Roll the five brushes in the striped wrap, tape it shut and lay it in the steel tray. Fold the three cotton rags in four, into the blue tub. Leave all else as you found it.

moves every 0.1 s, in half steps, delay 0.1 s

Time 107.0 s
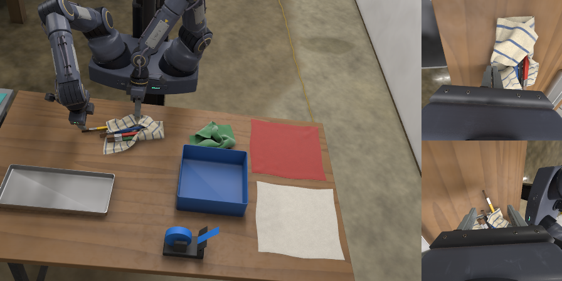C547 R418787534502588547502453588070e393712577 L461808563499595469497469405002e499687602

hold
hold
hold
hold
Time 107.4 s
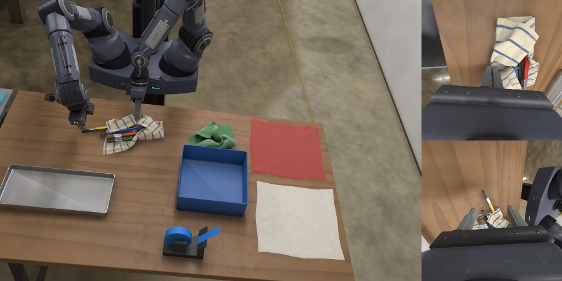C547 R418787534502588547502453588070e393712577 L461808563499595469497469405002e499687602

hold
hold
hold
hold
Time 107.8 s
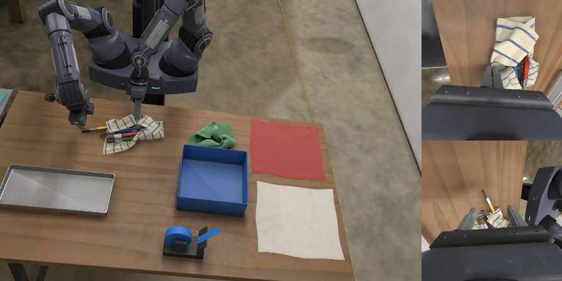C547 R418787534502588547502453588070e393712577 L461808563499595469497469405002e499687602

hold
hold
hold
hold
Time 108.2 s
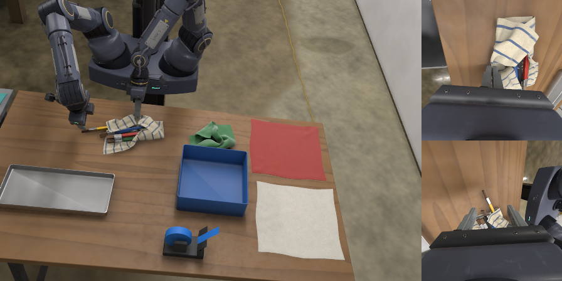C547 R418787534502588547502453588070e393712577 L461808563499595469497469405002e499687602

hold
hold
hold
hold
